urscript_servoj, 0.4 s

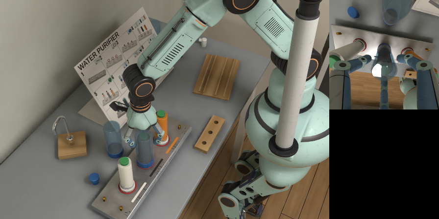R joints -50 30 101 -6 46 165, 316 390 172, 0 0 -100, -34 -94 0, 66, tips 0 -41 146, 36 20 146, -36 21 146. Torso joints 302. Base. Camera -135 1033 1189, 33 -57 -75, -87 -50 0
servoj([-0.8781, 0.5231, 1.7610, -0.1081, 0.7942, 2.8739])
rq_move(136)
set_thumb([0.000, -0.041, 0.146])
set_index([0.036, 0.020, 0.146])
set_middle([-0.036, 0.021, 0.146])
set_torso([0.302])
set_base([0.000, 0.000, 0.0000])

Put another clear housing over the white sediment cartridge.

servoj([-0.8611, 0.4771, 1.6889, -0.0960, 0.9092, 2.7204])
rq_move(134)
set_thumb([0.000, -0.042, 0.146])
